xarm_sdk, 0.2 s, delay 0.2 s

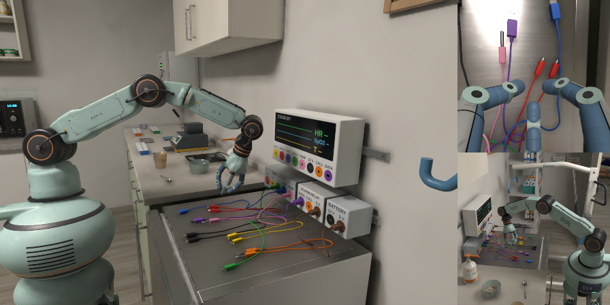R -190 -547 102, 25 30 -92, 86 -51 7, 26, tips 0 -21 146, 18 10 146, -18 10 146. Base. Camera -1095 -196 483, 90 -36 -24, -38 -93 0
arm.set_servo_cartesian([-190.0, -546.9, 101.9, 175.7, -22.4, 61.0])
arm.set_gripper_position(154)
arm.move_thumb(0.0, -20.9, 146.4)
arm.move_index(17.7, 10.4, 146.3)
arm.move_middle(-18.4, 10.5, 146.1)
base.move(0.0, 0.0, 0.0)

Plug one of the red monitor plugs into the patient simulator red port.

arm.set_servo_cartesian([-175.6, -517.9, 73.1, 162.3, -34.3, 91.5])
arm.set_gripper_position(155)
arm.move_thumb(0.0, -21.1, 146.1)
arm.move_index(17.2, 10.3, 146.1)
arm.move_middle(-18.8, 10.7, 146.1)
base.move(0.0, 0.1, 0.0)
